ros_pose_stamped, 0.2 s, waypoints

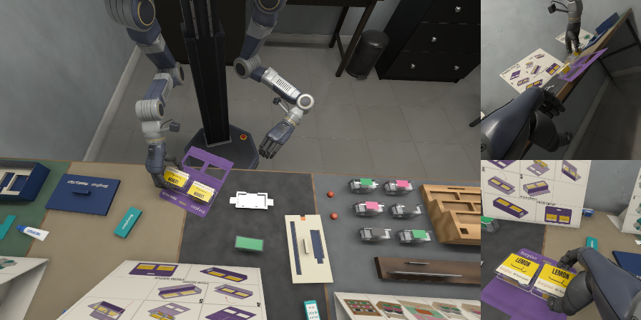R 437 -227 859, 24 35 -91, 78 -63 -4, 56, tips 15 10 124, 24 81 125, 6 81 125, -10 43 56, -22 41 51. L 380 136 792, 24 -40 -88, -46 75 -47, 37, tips 15 -21 124, 21 -73 125, 4 -73 125, -12 -73 122, -27 -75 109. Base. Camera 819 -100 1570, -47 14 -87, 27 96 1
right_pose: {position: {x: 0.4366, y: -0.2267, z: 0.8594}, orientation: {x: -0.882, y: -0.418, z: -0.187, w: 0.109}}
right_gripper: {position: 0.0561}
right_thumb: {thumb_x: 0.0152, thumb_y: 0.0103, thumb_z: 0.1242}
right_index: {index_x: 0.0239, index_y: 0.0814, index_z: 0.1253}
right_middle: {middle_x: 0.0060, middle_y: 0.0815, middle_z: 0.1251}
right_ring: {ring_x: -0.0099, ring_y: 0.0430, ring_z: 0.0556}
right_little: {little_x: -0.0217, little_y: 0.0413, little_z: 0.0507}
left_pose: {position: {x: 0.3798, y: 0.1363, z: 0.7918}, orientation: {x: -0.262, y: 0.934, z: -0.234, w: 0.064}}
left_gripper: {position: 0.0367}
left_thumb: {thumb_x: 0.0153, thumb_y: -0.0211, thumb_z: 0.1240}
left_index: {index_x: 0.0210, index_y: -0.0726, index_z: 0.1252}
left_middle: {middle_x: 0.0041, middle_y: -0.0729, middle_z: 0.1254}
left_ring: {ring_x: -0.0125, ring_y: -0.0733, ring_z: 0.1216}
left_little: {little_x: -0.0273, little_y: -0.0751, little_z: 0.1094}
base: {forward: 0.0000, left: 0.0000, turn_left: 0.000}

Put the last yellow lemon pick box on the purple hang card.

right_pose: {position: {x: 0.4422, y: -0.2268, z: 0.8390}, orientation: {x: -0.881, y: -0.420, z: -0.208, w: 0.063}}
right_gripper: {position: 0.0419}
right_thumb: {thumb_x: 0.0158, thumb_y: 0.0261, thumb_z: 0.1224}
right_index: {index_x: 0.0234, index_y: 0.0740, index_z: 0.1246}
right_middle: {middle_x: 0.0063, middle_y: 0.0750, middle_z: 0.1234}
right_ring: {ring_x: -0.0101, ring_y: 0.0425, ring_z: 0.0562}
right_little: {little_x: -0.0209, little_y: 0.0403, little_z: 0.0515}
left_pose: {position: {x: 0.3799, y: 0.1355, z: 0.7919}, orientation: {x: -0.262, y: 0.934, z: -0.233, w: 0.064}}
left_gripper: {position: 0.0366}
left_thumb: {thumb_x: 0.0154, thumb_y: -0.0208, thumb_z: 0.1241}
left_index: {index_x: 0.0210, index_y: -0.0736, index_z: 0.1254}
left_middle: {middle_x: 0.0041, middle_y: -0.0723, middle_z: 0.1252}
left_ring: {ring_x: -0.0125, ring_y: -0.0729, ring_z: 0.1217}
left_little: {little_x: -0.0273, little_y: -0.0749, little_z: 0.1095}
base: {forward: 0.0005, left: 0.0001, turn_left: 0.000}
